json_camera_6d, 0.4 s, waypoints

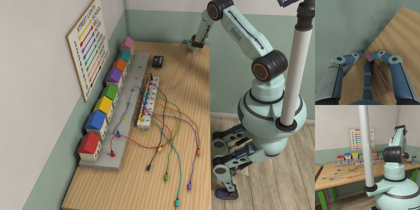R 248 -432 1903, -1 -15 99, 3 99 15, 27, tips 0 -22 147, 18 11 147, -19 11 147. Base. Camera 1790, -2 -72 -69
{"arm": {"position": [0.248, -0.432, 1.903], "rotation": [0.999, -0.032, 0.009, 0.030, 0.988, 0.153], "gripper": 0.027, "thumb": [0.000, -0.022, 0.147], "index": [0.018, 0.011, 0.147], "middle": [-0.019, 0.011, 0.147]}, "base": [0.000, 0.000, 0.000]}

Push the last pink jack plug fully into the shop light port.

{"arm": {"position": [0.249, -0.429, 1.905], "rotation": [0.999, -0.033, 0.010, 0.031, 0.988, 0.154], "gripper": 0.027, "thumb": [0.000, -0.022, 0.147], "index": [0.019, 0.011, 0.147], "middle": [-0.019, 0.010, 0.147]}, "base": [0.000, 0.000, 0.000]}
